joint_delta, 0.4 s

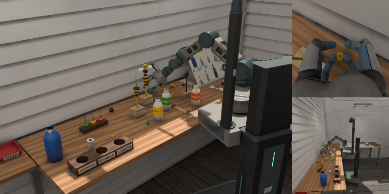R joints 44 -73 50 88 -14 -1 120, 678 254 68, 46 53 -71, 21 -84 -50, 42, tips 0 -30 157, 30 0 157, 0 31 158, -32 0 158. Torso joints 586. Base. Camera -1090 977 859, 85 -34 -41, -38 -92 -3

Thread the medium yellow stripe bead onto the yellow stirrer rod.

R499501498499499503501497t500501500i500500500m500496498r505500498 B500500500
